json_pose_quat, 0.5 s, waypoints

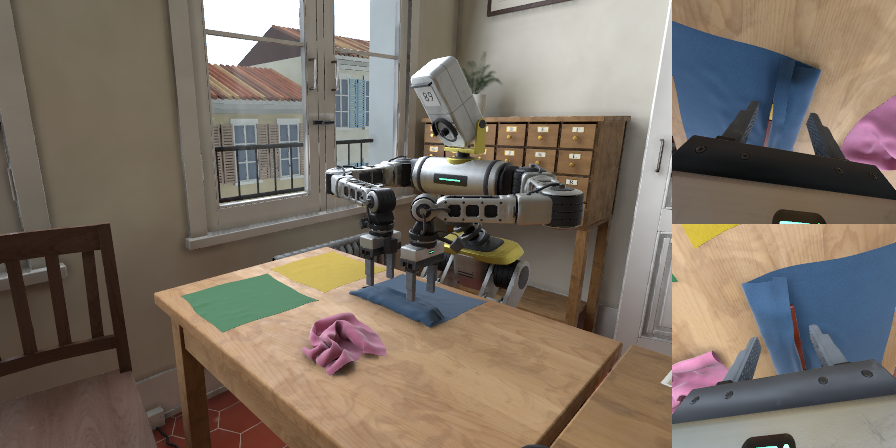R 455 12 801, 0 0 -100, -100 5 0, 67. L 459 145 801, 1 0 -100, 100 -5 1, 67. Base. Camera 1269 690 1210, -67 -70 -24, -72 69 -1
{"right": {"position": [0.455, 0.012, 0.801], "rotation": [0.003, -0.689, 0.725, 0.001], "gripper": 0.067}, "left": {"position": [0.459, 0.145, 0.801], "rotation": [0.002, 0.725, 0.689, 0.002], "gripper": 0.067}, "base": [0.000, 0.000, 0.000]}

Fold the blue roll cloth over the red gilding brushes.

{"right": {"position": [0.363, -0.012, 0.813], "rotation": [0.000, -0.695, 0.719, -0.001], "gripper": 0.045}, "left": {"position": [0.368, 0.181, 0.813], "rotation": [-0.002, 0.718, 0.696, 0.000], "gripper": 0.045}}
